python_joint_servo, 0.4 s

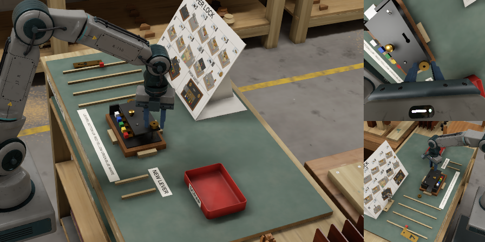R joints -23 17 -33 106 10 61 105, 511 -33 979, 0 0 -100, 88 -47 0, 35. Torso joints 437. Base. Camera -87 -1337 2104, 37 70 -61, 90 -43 6
arm.servo_j([-0.404, 0.290, -0.572, 1.846, 0.182, 1.058, 1.824])
arm.gripper.move(0.035)
torso.move(0.437)
base.move(0.000, 0.000, 0.000)

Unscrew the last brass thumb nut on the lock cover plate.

arm.servo_j([-0.524, 0.316, -0.722, 1.846, 0.238, 1.073, 2.631])
